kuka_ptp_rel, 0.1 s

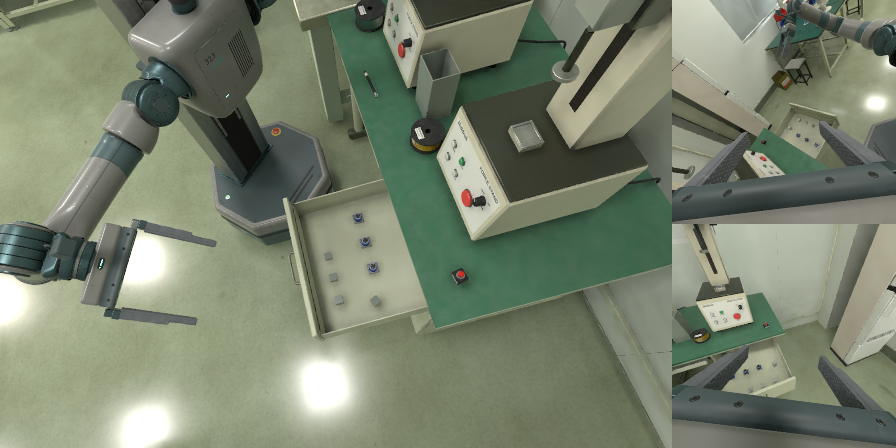R joints 22 82 27 106 -77 83 7, 528 -534 1103, 75 36 -56, 33 -93 -16, 128. L joints 101 43 -36 106 -64 88 -22, 494 128 1243, 25 -79 -57, -91 1 -41, 128. Torso joints 510. Camera 879 -504 1721, -28 27 -92, 85 51 -11

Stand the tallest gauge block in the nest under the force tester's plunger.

R: PTP_REL {A1 -1.49, A2 -1.77, A3 -0.38, A4 2.70, A5 -3.80, A6 -1.11, A7 2.03}
R: GRIP(88.0)
